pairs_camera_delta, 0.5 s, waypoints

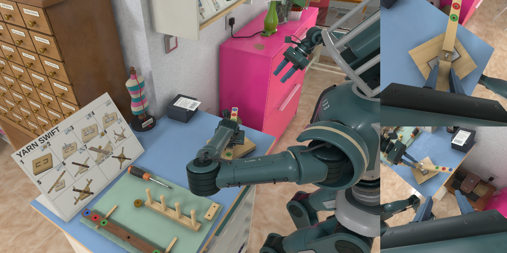R 385 -217 1275, -58 72 39, -24 -61 75, 55. L 165 66 1218, 16 29 94, 98 7 -19, 25. Base. Camera 909, -6 -77 -64

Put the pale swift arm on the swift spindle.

R: position x=+0 y=+0 z=+0 | L: position x=+1 y=+1 z=+0 rotation rx=-0.3 ry=+0.3 rz=-0.3 grip=+19 | base forward=+0 left=+0 turn_left=+0.0
